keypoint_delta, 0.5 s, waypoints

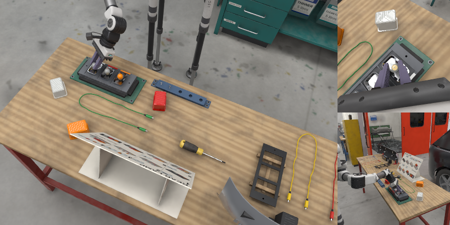R -256 1030 853, -49 82 -30, -53 0 85, 22. Base. Camera 1106, 7 86 51, 100 -8 0

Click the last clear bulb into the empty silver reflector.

R498518499489500517511500479 B500500500
